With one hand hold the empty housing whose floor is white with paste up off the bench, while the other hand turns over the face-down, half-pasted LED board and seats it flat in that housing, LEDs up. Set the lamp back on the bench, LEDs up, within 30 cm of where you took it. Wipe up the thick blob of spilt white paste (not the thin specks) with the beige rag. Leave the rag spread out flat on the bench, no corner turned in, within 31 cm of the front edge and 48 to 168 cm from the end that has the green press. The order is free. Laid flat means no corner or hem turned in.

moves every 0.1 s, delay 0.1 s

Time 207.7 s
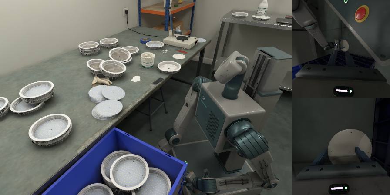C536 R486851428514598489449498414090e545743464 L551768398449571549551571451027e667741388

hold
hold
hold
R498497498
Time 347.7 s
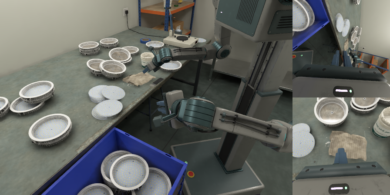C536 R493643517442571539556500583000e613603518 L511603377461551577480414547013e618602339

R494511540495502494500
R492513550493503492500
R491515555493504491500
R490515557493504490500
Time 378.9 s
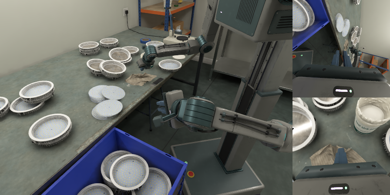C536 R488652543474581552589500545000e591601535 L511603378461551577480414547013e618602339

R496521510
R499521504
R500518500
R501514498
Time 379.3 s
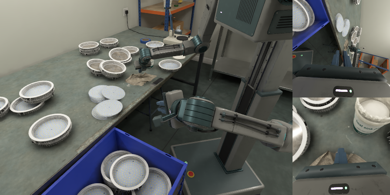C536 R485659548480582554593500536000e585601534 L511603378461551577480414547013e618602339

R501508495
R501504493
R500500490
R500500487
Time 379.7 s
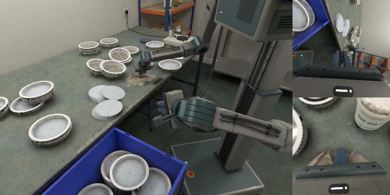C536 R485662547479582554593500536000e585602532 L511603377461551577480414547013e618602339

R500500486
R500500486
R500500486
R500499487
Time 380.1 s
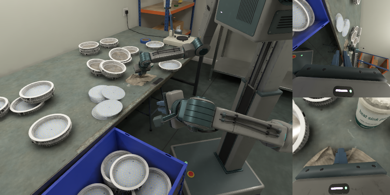C536 R485662543479582554593500536000e585604527 L511603377461551577480414547013e618602339

R500495490
R501489492
R501480495
R501474495500498500500
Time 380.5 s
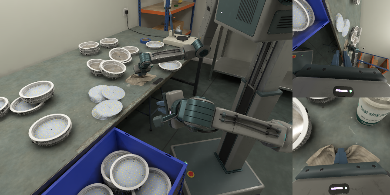C536 R485661540479582554593500536000e585604526 L511603377461551577480414547013e618602339

R501475490501493501500
R502480483501488501500
R503488474502482502500
R503493468503478502500
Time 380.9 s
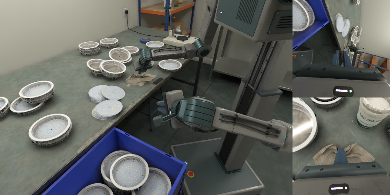C536 R485654536475581552590500543000e589605525 L511603378461551577480414547013e618602339

R503496465504476503500
R504498465504476503500
R503498475503482502500
R502499486
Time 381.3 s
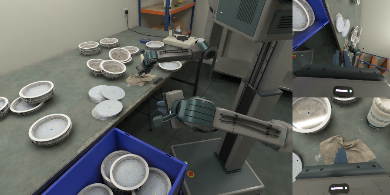C536 R486653527461579548578500562000e596606520 L511603377461551577480414547013e618602339

hold
hold
R500499500
hold
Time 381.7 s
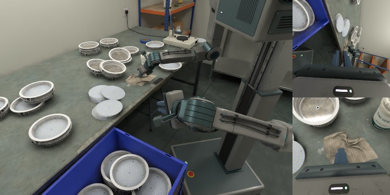C536 R486653523457578545572500569000e599606518 L511603377461551577480414547013e618602339

R501500495500497501500
R502502487501492501500
R503507483501489501500
R502512485501490501500
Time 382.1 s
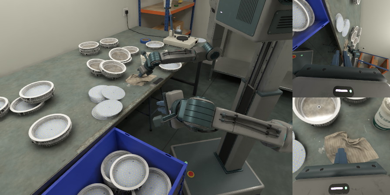C536 R486653522455578544570500571000e599606517 L511603377461551577480414547013e618602339

R502517490501493501500
R501520496
R501520499
R501517500
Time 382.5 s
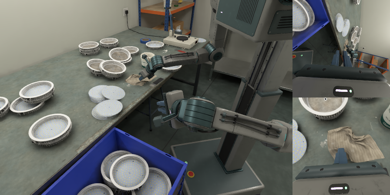C536 R487658518450577541563500577000e602606514 L511603377461551577480414547013e618602339

R501512502
R501507505
R501503508
R501502510
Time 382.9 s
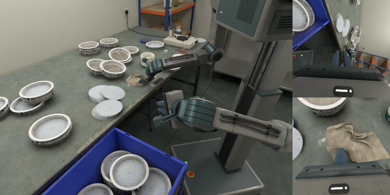C536 R487662518450576541563500578000e602606514 L511603377461551577480414547013e618602339

R501500511
R501495510
R502488508
R504477504
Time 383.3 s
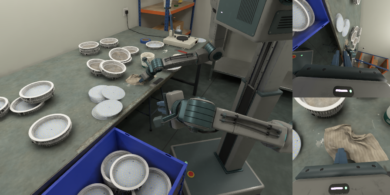C536 R487662520450576541563500578000e602606516 L511603377461551577480414547013e618602339

R510469500500499500500
R520465497500497500500
R530464496500496500500
R538465495500494500500
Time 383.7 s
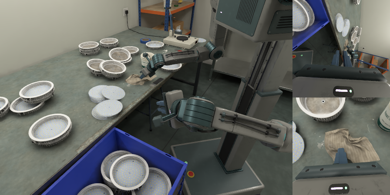C536 R489654521450577540562500578000e605605520 L511603377461551577480414547013e618602339

R539470495500494500500
R533477495500495500500
R522484497500497500500
R512491498
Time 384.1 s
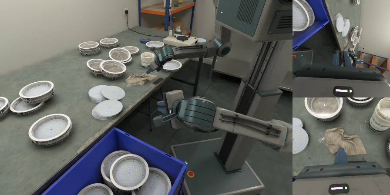C536 R501645520447577537557500582000e617601524 L511602377461551577480414547013e618602339

hold
hold
hold
hold
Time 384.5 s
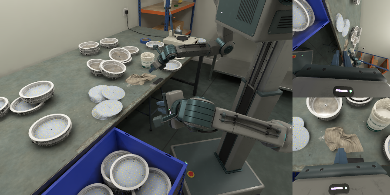C536 R503643519447577536556500583000e620600525 L511603377461551577480414547013e618602339

R498501503499497499534
R494503506499494497500
R488508511498489494500
R483512515497485491500
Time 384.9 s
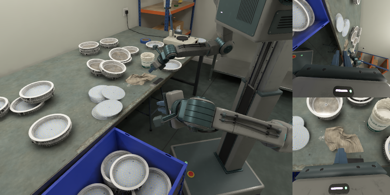C536 R503643520447577534554500584000e619599527 L511603377461551577480414547013e618602339

R479515519496481489500
R478516521495479488500
R477516522495478488500
R478515522495478487500
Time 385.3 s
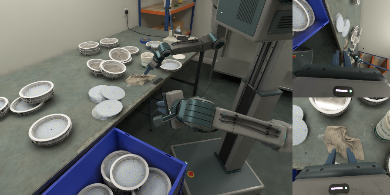C536 R496648525451584522538498593034e609596541 L511603377461551577480414547013e618602339

R479515521495480488500
R481515519496482489500
R485516515497486492500
R489517511498491495500
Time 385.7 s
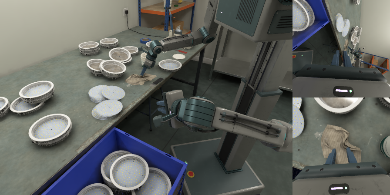C536 R489653531459591508515499599034e598591553 L511603378461551577480414547013e618602339

R493518507499495498500
R496517504
R498515502
R499510502
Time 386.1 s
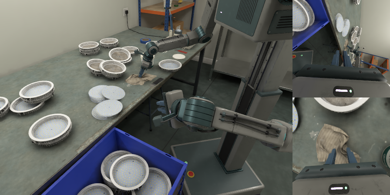C536 R486659534463593503507500600034e593591553 L511603378461551577480414547013e618602339

R500506501
hold
hold
hold
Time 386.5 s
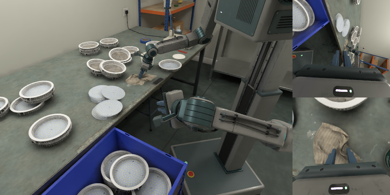C536 R485662535463593503507500600034e593592551 L511603378461551577480414547013e618602339

hold
hold
hold
hold
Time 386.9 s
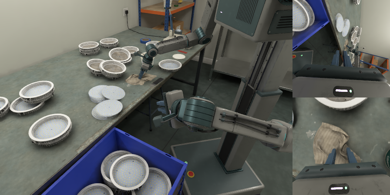C536 R485662535463593503507500600034e593592551 L511603378461551577480414547013e618602339

hold
R501499500500500500496
hold
hold
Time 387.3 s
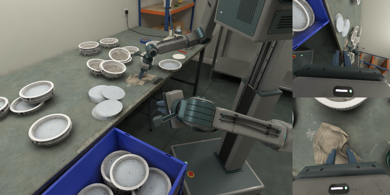C536 R485662535463593503507500600034e593592551 L511603378461551577480414547013e618602339

hold
R500498500500500500496
hold
R500498500500500500496
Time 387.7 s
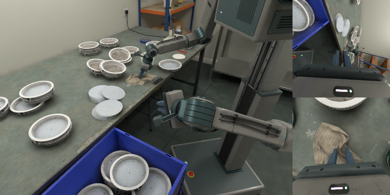C536 R486662535463593503507500600026e593592551 L511603378461551577480414547013e618602339

hold
R501499500500500500496
hold
R501499500500500500496
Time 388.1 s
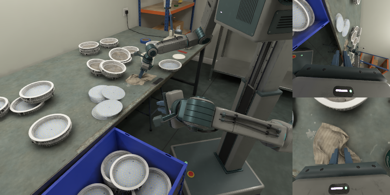C536 R485662535463593503507500600018e593592551 L511603378461551577480414547013e618602339

hold
R501499499500500500496
hold
R501498499500500500497
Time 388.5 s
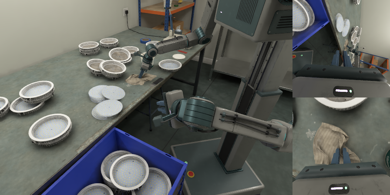C536 R485662535463593503507500600010e593592551 L511603378461551577480414547013e618602339

R501498500
R501498500500500500497
R501499500
hold
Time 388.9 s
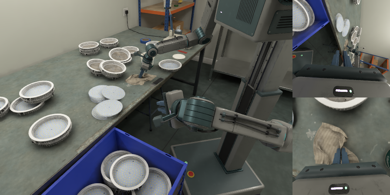C536 R485662535463593503507500600003e593592551 L511603378461551577480414547013e618602339

hold
hold
R501499500500500501506
hold
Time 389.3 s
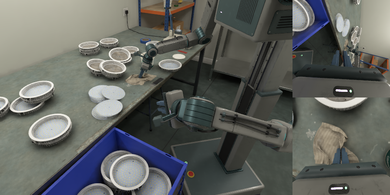C536 R485662535463593503507500600003e593592551 L511603378461551577480414547013e618602339

hold
R501498500500500500500
hold
hold
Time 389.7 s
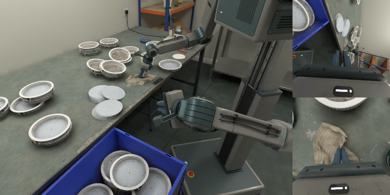C536 R486662535463593502507500600004e593592551 L511603378461551577480414547013e618602339

R500497500
R500494502
R500490503
R501486505
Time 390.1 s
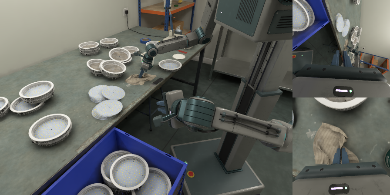C536 R485662535463593502507500600004e593592552 L511603378461551577480414547013e618602339

R501484508
R501482512
R501483516
R501483518
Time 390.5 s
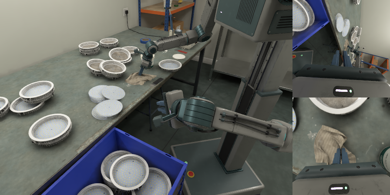C536 R485658537463593502507500600003e593589556 L511603378461551577480414547013e618602339

R501484519
R501485518
R501488516
R501491511
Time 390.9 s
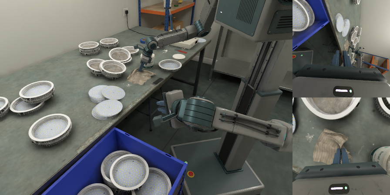C536 R485652544463593502507500600003e592581565 L511603378461551577480414547013e618602339

hold
hold
R501498501
hold
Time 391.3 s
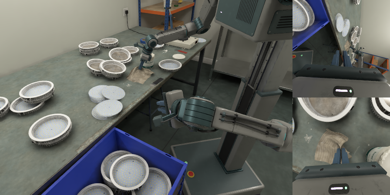C536 R485651546463593502507500600003e591580567 L511603378461551577480414547013e618602339

hold
hold
R501500499
R501502498
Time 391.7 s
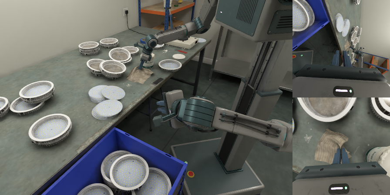C536 R485651546463593502507500600003e591580567 L511603378461551577480414547013e618602339

R501505496
R501507495
R501508493
R501508491
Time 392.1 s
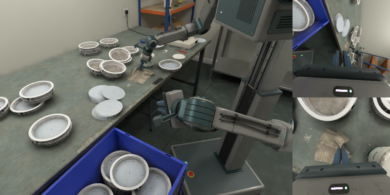C536 R485652545463593502507500600003e592581565 L511603378461551577480414547013e618602339

R501507488
R501506487
R501506486
R501506486
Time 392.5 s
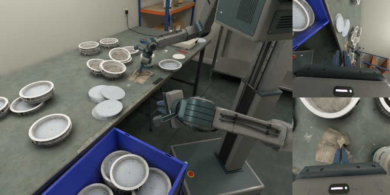C536 R485655542463593502507500600003e592585561 L511603378461551577480414547013e618602339

R501505486
R501505486
R501505487
R501505486
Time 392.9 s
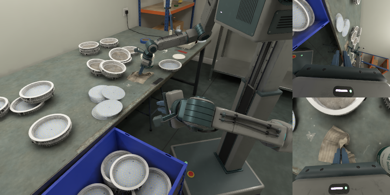C536 R485657538463593503507500600003e593588557 L511603378461551577480414547013e618602339

R501505487
R501505487
R501504490
R501502492
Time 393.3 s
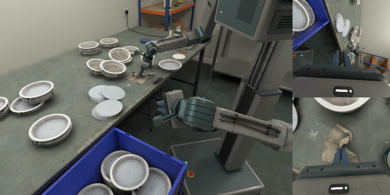C536 R486660533463593503507500600004e593592551 L511603378461551577480414547013e618602339

hold
hold
hold
R501499500
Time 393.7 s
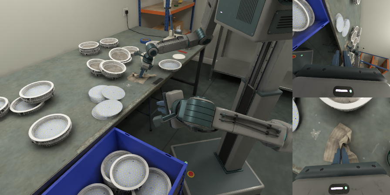C536 R486660532463593502507500600004e593593550 L511603378461551577480414547013e618602339

hold
hold
R501497503500502500500
R501496507500505501500
